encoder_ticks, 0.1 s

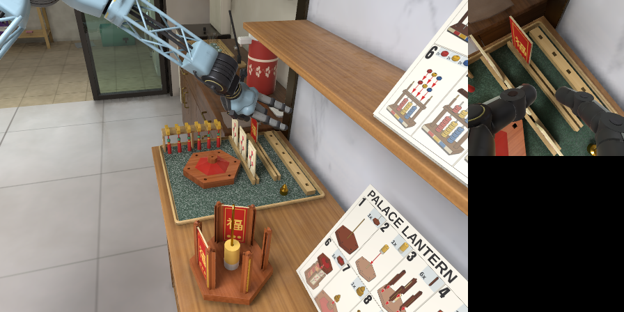R joints -12 47 -37 90 85 34 -8, 960 -124 982, 64 10 -76, 34 -92 17, 22, tips 0 -24 176, 30 125 157, 0 22 178, -30 122 159. Torso joints 477. Base. Camera 174 -806 1533, 59 57 -57, 71 -70 3
1908,2583,1631,3069,3016,2438,1952,22,0,-24,176,30,125,157,0,22,178,-30,122,159,477,0,0,2048

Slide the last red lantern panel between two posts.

1978,2649,1676,2938,3002,2577,1848,23,0,-24,175,30,124,157,0,22,178,-30,126,156,476,0,0,2048
